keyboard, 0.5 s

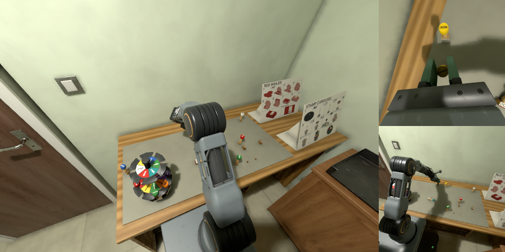R 19 557 639, 42 77 48, 74 1 -67, 24. Base. Camera 674, 0 66 75, 100 0 0

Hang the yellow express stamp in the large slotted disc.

> d9 r63 s114 i1 q1 x24
